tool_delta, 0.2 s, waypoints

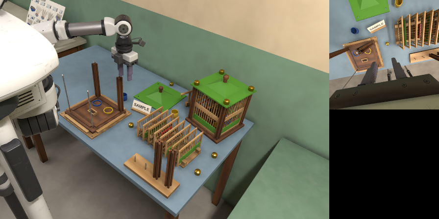R -130 601 968, 1 100 1, 77 0 -63, 42. Base. Camera 889, 4 63 78, 100 -7 0

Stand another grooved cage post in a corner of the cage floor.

R476552503500500500500 B500500500
